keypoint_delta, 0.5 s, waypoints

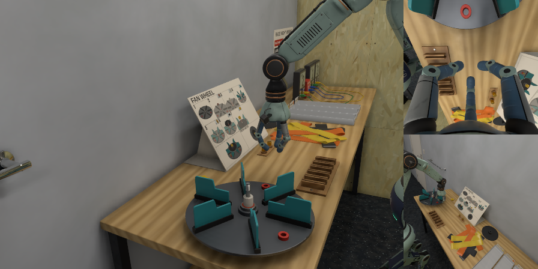R 210 394 952, -1 100 -1, -48 1 88, 31, tips 0 -24 146, 20 12 146, -21 12 147. Base. Camera 529, -2 34 94, 100 6 0

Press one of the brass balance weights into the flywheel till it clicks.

R515544693502500500497498508t500500500i500500500m500500500
